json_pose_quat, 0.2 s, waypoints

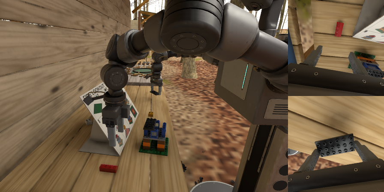R 432 -593 822, 0 -1 -100, 56 -83 1, 95. L 597 201 923, 0 0 -100, -14 -99 0, 73. Base. Camera 490 664 1237, 3 -94 -34, -100 -4 1
{"right": {"position": [0.432, -0.593, 0.822], "rotation": [0.005, 0.957, 0.291, 0.000], "gripper": 0.095}, "left": {"position": [0.597, 0.201, 0.923], "rotation": [0.001, -0.997, 0.071, 0.000], "gripper": 0.073}, "base": [0.000, 0.000, 0.000]}

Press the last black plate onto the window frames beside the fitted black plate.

{"right": {"position": [0.432, -0.535, 0.832], "rotation": [-0.001, 0.965, 0.262, -0.001], "gripper": 0.085}, "left": {"position": [0.597, 0.201, 0.922], "rotation": [0.000, -0.997, 0.071, -0.001]}}
